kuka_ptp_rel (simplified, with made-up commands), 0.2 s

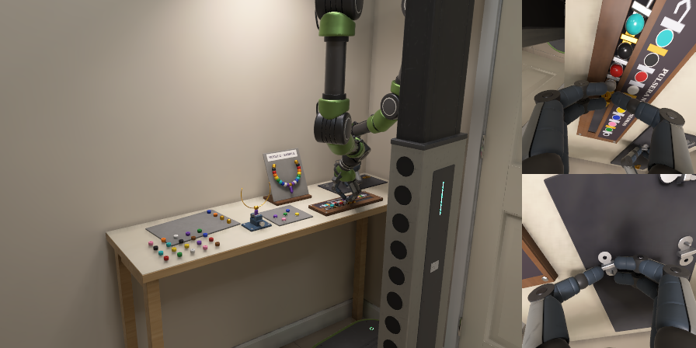R joints 6 7 59 3 -105 9, 396 -255 807, 0 -5 -100, 97 -25 2, 13, tips 0 -15 129, 12 15 130, -12 14 130. L joints -66 -9 82 -39 -60 -89, 262 -67 829, -4 -13 -99, 99 11 -6, 5, tips 0 12 129, 12 -11 131, -12 -10 131. Torso joints 828. Base. Camera -921 1343 1487, 74 -61 -29, -63 -77 -1

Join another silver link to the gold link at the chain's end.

R: PTP_REL {A1 0.03, A2 -0.86, A3 2.54, A4 0.01, A5 -1.65, A6 0.08}
R: GRIP(10.6)
R: SET_thumb({thumb_x 0.0, thumb_y -1.1, thumb_z 0.6})
L: PTP_REL {A1 0.05, A2 0.00, A3 0.03, A4 -0.01, A5 0.01, A6 -0.05}
L: GRIP(0.3)
L: SET_thumb({thumb_x 0.0, thumb_y -4.0, thumb_z 0.0})
L: SET_index({index_x 0.0, index_y 4.1, index_z 0.0})
L: SET_middle({middle_x 0.0, middle_y 3.6, middle_z 0.0})
